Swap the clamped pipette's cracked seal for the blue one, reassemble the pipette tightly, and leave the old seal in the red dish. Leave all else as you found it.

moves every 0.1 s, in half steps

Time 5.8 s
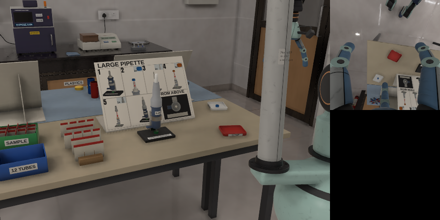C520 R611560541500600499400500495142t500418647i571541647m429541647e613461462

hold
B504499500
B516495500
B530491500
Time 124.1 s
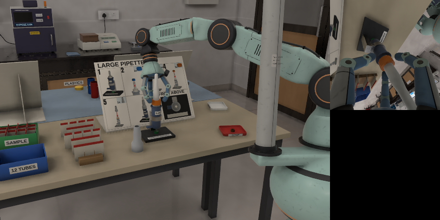C520 R495600551518588456535453419051t500466647i530517647m471517647e554535528

R498500494501470497500
hold
hold
R500502500500500500500
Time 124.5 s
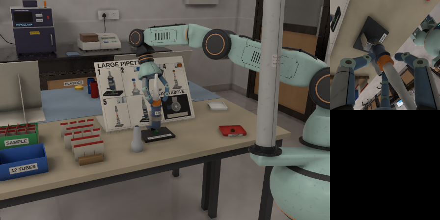C520 R495600551525588459545452425051t500466647i530517647m471517647e551541527

hold
R500500500t500506500i495497500m504497500
hold
Rt500506500i495497500m504497500
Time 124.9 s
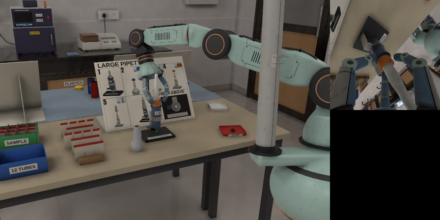C520 R495600551525588459545452425044t500471647i526515647m473515647e551541527

Rt500501500i495497500m504498500
Ri495497500m504498500
Ri495497500m504498500
Rt500503499i498499499m502499499
Rt500507498i494497497m506497498
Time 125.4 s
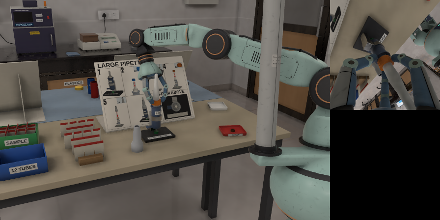C520 R495600551525588460545452425038t500471647i522512647m476514647e551541527

Rt500510497i490495495m510494496
Rt500509497i488494495m511494495
hold
hold
R500500500500504500500
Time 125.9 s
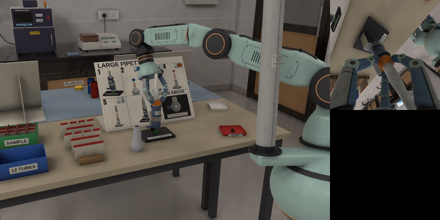C520 R495600551525588460545453424034t500476646i522512647m477513646e551541527

R501500502501518502500
R504500502499534503500
R506500501498556501500
R508500502500572500500
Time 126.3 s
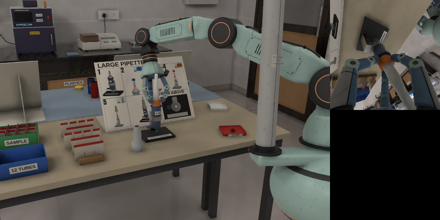C520 R495600551513589455525453415033t500477645i523511646m478513646e556530529

R508500502500578500500
R507500500498578501500
R508500497498580501500
R508500497498580501500i487497495
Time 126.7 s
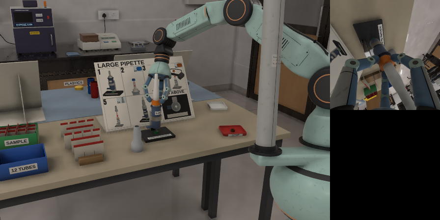C520 R496600551485589456473454416033t500477645i523511646m478513646e569511529

R507500496498578501500
R507500496500578500500
R504500495500578500500
R503500493498578501500
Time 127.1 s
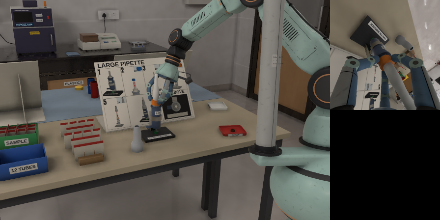C520 R496600550463589472430454446033t500477645i523511646m478513646e578498524

R503500493498578501500
R500500493500578500500
R500500493500574500500
R498500494498572501500i486497495m509495497
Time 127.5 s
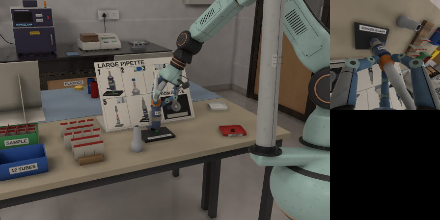C520 R497600549454589497411454494033t500477645i523511646m478513646e583489516

R497500495498560501500
R497500495501550502500
R497500495501546502500
R495500496498546501500
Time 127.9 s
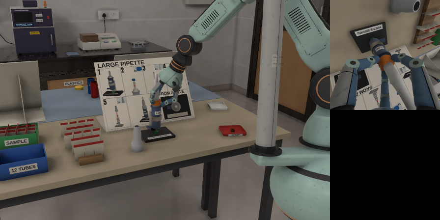C520 R497600549456589516416454528033t500477645i523512646m477512646e583487511

R495500496498546501500
R495502496498544501500
R495502496498546501500i486498495m511496496
R494500499500560500500
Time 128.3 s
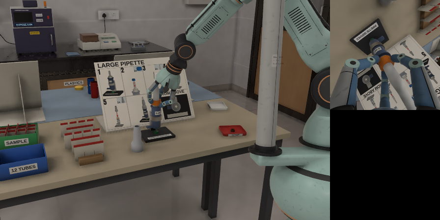C520 R497600548464589528430454555033t500477645i521511646m477513647e580487508

R493500497501570502500
R494500499501552502500
hold
hold
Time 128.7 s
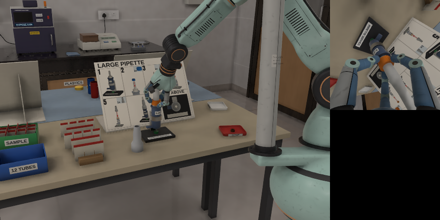C520 R496600548475589539453454575033t500478645i521511646m476514647e576488505

R497500502500524500500
R496500501500546500500t500510496i480495491m520490490
R494500502502552499500t500518491i471490483m528484483
R494500502502552499500t500519490i470489482m529484482
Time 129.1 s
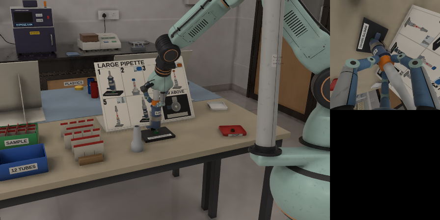C520 R496600548487589544474454585032t500478645i521511646m477513646e571491504

R495500503501552502500t500519491
R495500503501554502500m529485483
R495500503503554501500i469490482
R495500503503554501500
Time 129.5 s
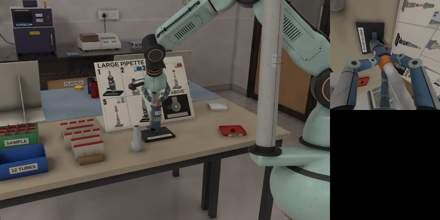C520 R495600548505589546509454588029t500481643i521510646m477512646e563497503

R498500504500552500500t500514493i469491482m530485482
R498500504500552500500
R498500504502552499500
R498500504502552499500t500514494i468492482
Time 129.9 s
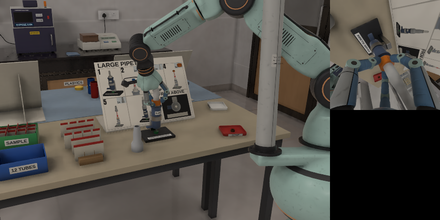C520 R494600548520589541539454580029t500481643i521509646m478513646e556505504

R498500504502552499500
R499500506500552500500t500513494i467494482
R499500506500552500500i467495482m529482481
R499500506502554499500i467497483m529481481
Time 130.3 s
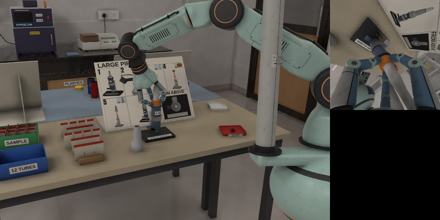C520 R494600548534589531566454560029t500482643i521508645m479515646e550515507

R499500506501554497500m528481482
R502500506499550498500t500512495i466500484m527479482
R503500505500542500500i466502484m526476481
R504500502499532498500t500509496i474501489m522483487
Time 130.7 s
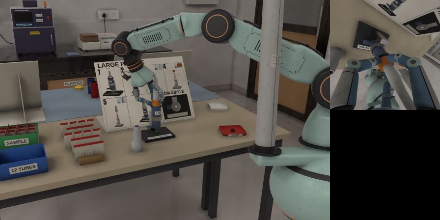C520 R493600549543589515584454529028t500482643i518502643m478520648e546526510

R505500497501518497500t500503499i493502498m508492496
Rt500499500i503503502m500499500
Rt500497500i504505502m497499500
Rt500496500i505507501m495501499
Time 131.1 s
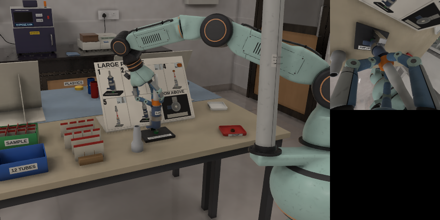C520 R493600549545589512586454522033t500480644i523501644m478521648e546528511

Rt500490502i508509502m493499499
R502502499t500488502i508510502m495497499
Rt500486503i504510502
Rt500493502i500507501m499497500
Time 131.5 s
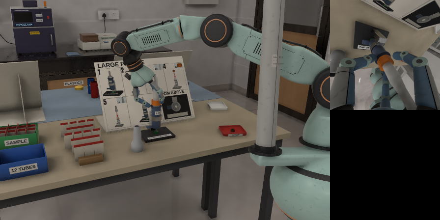C520 R494600549545588512586453522050t500467646i530513646m472518647e545528511

Rt500499501
Rt500502500
Rt500502500
hold
R500498500t500499500i501500500m499500500
R496486498500492500500t500499500
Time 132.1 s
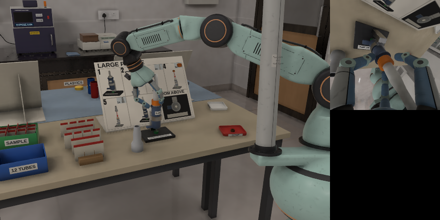C520 R494600549545588512586453522051t500467647i529517646m471517647e545528511

R495470496498484501500
R498458494496470508500
R502446496491454515500t500505500i496498500m504498500
R508434497487446520500
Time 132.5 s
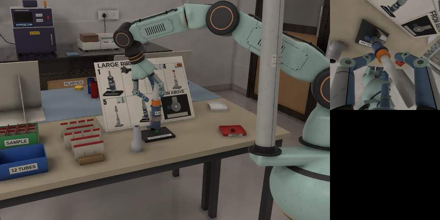C520 R493592548537591518581459543050t500467647i529516646m471517647e551516509

R509424499484442520500
R510412501482438519500t500506498i493496498m508495497
R508408502478434517500t500501500i499500500m501499500
R504416495477428515500t500499500
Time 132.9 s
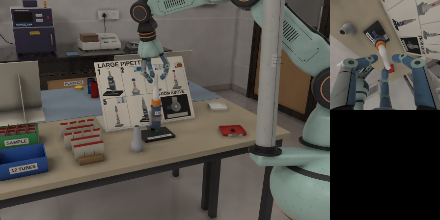C520 R494576548517597518561476576037t500473646i523513645m477513645e566497507

R497432485477420513500
R484466465480412506500
R473504448484408501500
R467532438487406499500
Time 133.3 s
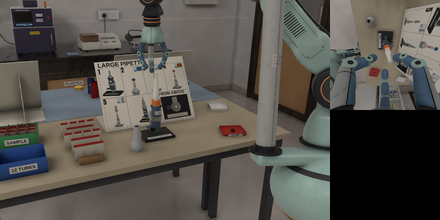C520 R491566541501600505496495600042t500471646i525515646m475514647e571492506

R465546437490408499500
R465568437493418500500
R468588437497428499500
R469594442500436500500
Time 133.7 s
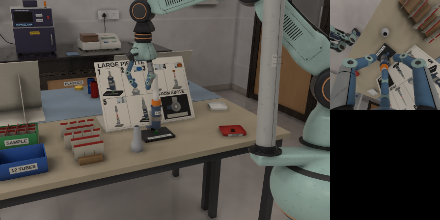C520 R484580527500600501438500578042t500471646i525515646m475514647e565496503

R472590447500444500500
R479578461498462501500
R487568477498476501500
R496554491
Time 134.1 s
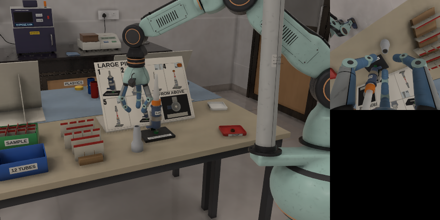C520 R479598518501600500416500555042t500471646i525515646m475514647e558502501

R501544497500498500500
R500526500
hold
hold
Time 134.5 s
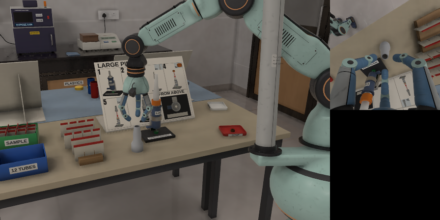C520 R479604517501600500416500554042t500471646i525515646m475514647e556504502

hold
hold
R500516500
R500534500m501500500
R500546500t500504499i495497499m506497498
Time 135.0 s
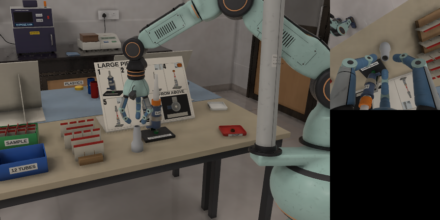C520 R479608517501600500416500554042t500471646i525515646m475514647e555506502

R501550502t500501500i501500500m501500500
R501548502t500506499i493496498m507496498
R500540500t500499501i501501501m497501501
R500534500
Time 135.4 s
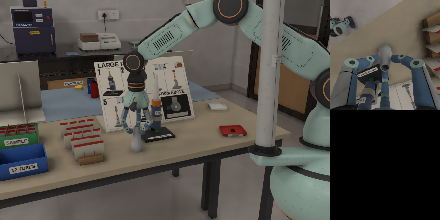C520 R479618517501600500416501554032t500475646i521512645m480512645e552510503

R500524500
R500514500t500499500
Ri501500500
hold
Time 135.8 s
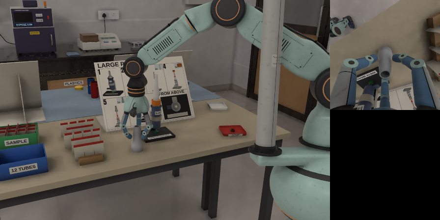C520 R479622518501600500416500554039t500472647i524514647m476513647e551512503

Rt500505500i496497500m504498500
hold
Rt500505500i496497500m505498500
Rt500505500i495497500m505498500
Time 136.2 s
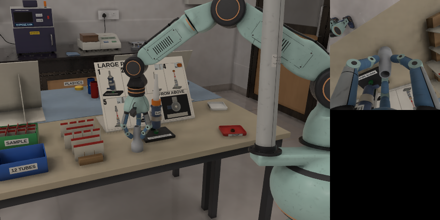C520 R479622517501600500416500554029t500478647i520511647m480511647e551512503

Rt500505500i495498500m504498500
Rt500505500i495498500m504497500
Rt500504498i495497497m505497497
Rt500509495i488492493m512493493
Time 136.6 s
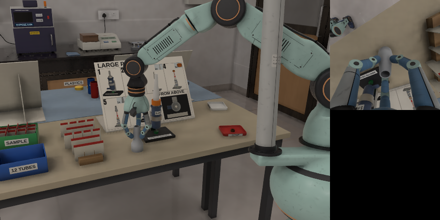C520 R479621517501600500416500554025t500480647i518510647m482511647e551512503

Rt500514493i482489489m519489489
Rt500515492i481489489
Rt500514493
hold
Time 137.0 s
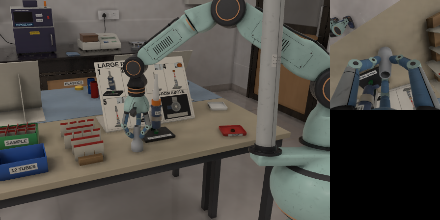C520 R479622517501600500416500554023t500481646i517510646m483510646e551512503

Ri482489490
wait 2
R500488500
R500474500
R502458499
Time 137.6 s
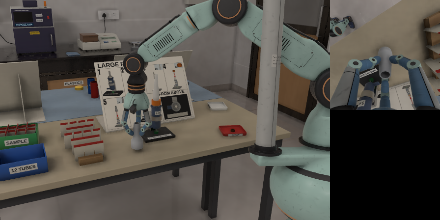C520 R479618517501600500416500554023t500481646i517510646m483510646e552510503

R502444499
R500420500
R499396503
R503384505
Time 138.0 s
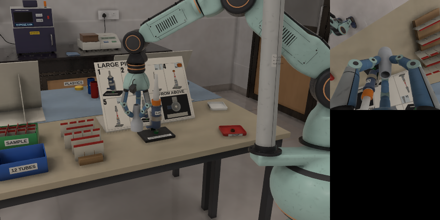C520 R479598518500600500416500554023t500481646i517510646m483510646e557503501

R507382510
R512382521
R515386531
R521390539
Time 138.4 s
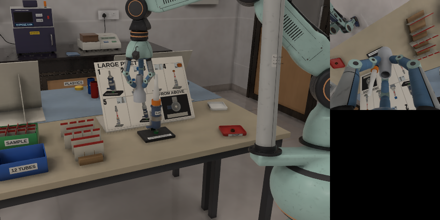C520 R482572523500600500416500554023t500481646i517510646m483510646e564495501

R525394548500498500500
R529402555500490500500
R529416555502478499500
R527444552502448499500
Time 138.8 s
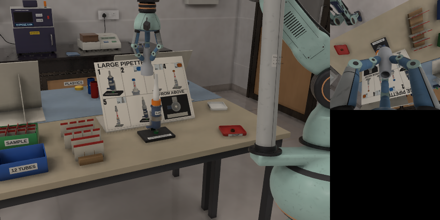C520 R488552535499600500409499542023t500481646i517510646m483510646e570492504

R524472547501420497500
R522490545501408497500
R521498543502404499500
R519500540500406500500
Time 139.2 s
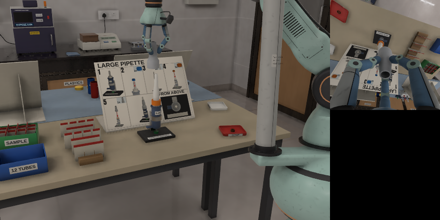C520 R493550544500600500404500474023t500481646i517510646m483510646e572492507

R519504536500412500500
R512514526502440499500
R508522516502470499500
R504528507
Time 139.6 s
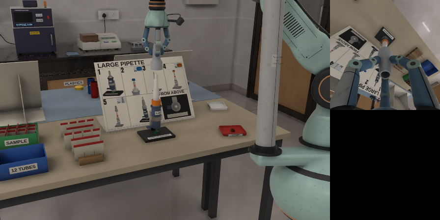C520 R496553549500600500420500440023t500481646i517510646m483510646e573492510

R501532502
R500520500501500502500
hold
hold
